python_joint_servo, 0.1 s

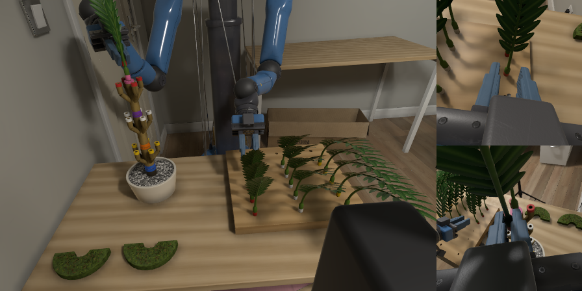R joints 35 26 125 55 -99 -25, 573 -340 1101, 81 42 -41, 46 -89 0, 10. L joints -29 17 88 -22 -53 26, 661 -33 822, 81 -11 -57, -13 -99 0, 26. Torso joints 578. Base. Camera 1266 -165 1264, -84 6 -55, 11 99 -6
right.servo_j([0.608, 0.458, 2.179, 0.951, -1.723, -0.445])
right.gripper.move(0.010)
left.servo_j([-0.512, 0.296, 1.528, -0.390, -0.933, 0.461])
left.gripper.move(0.026)
torso.move(0.578)
base.move(0.000, 0.000, 0.000)

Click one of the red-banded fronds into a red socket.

right.servo_j([0.597, 0.473, 2.161, 0.909, -1.702, -0.432])
right.gripper.move(0.000)
left.servo_j([-0.535, 0.342, 1.439, -0.477, -0.939, 0.582])
